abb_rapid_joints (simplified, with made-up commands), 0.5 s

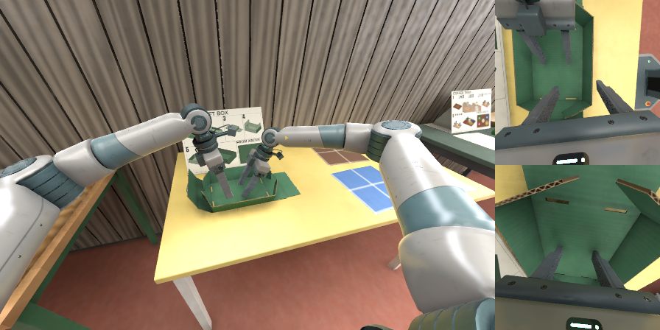R joints 95 44 -104 94 -68 58 -45, 650 -167 19, 3 46 -89, -100 6 0, 70. L joints 89 12 -77 92 93 -90 -4, 585 -81 111, -1 -22 -98, -100 -9 3, 88. Torso joints 554. Base. Head -17 35. Camera 137 -27 516, 78 -24 -58, -30 -95 0
T_ROB_R: MoveAbsJ [95.3,43.9,-104.4,93.9,-67.7,58.2,-44.6], v10, fine, tool0;
T_ROB_R: g_MoveTo 69.7;
T_ROB_L: MoveAbsJ [89.3,11.5,-77.3,91.6,92.5,-90.1,-4.2], v10, fine, tool0;
T_ROB_L: g_MoveTo 88.2;
Set_torso [553.7];
Set_base [0.0,0.0,0.0];
Set_head [-17.4,35.0];

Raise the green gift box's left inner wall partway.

T_ROB_R: MoveAbsJ [94.6,43.6,-104.9,93.6,-68.4,57.6,-44.6], v20, fine, tool0;
T_ROB_R: g_MoveTo 69.9;
T_ROB_L: MoveAbsJ [85.4,9.5,-80.6,90.4,88.1,-85.8,-13.3], v150, fine, tool0;
T_ROB_L: g_MoveTo 88.0;
Set_torso [551.9];
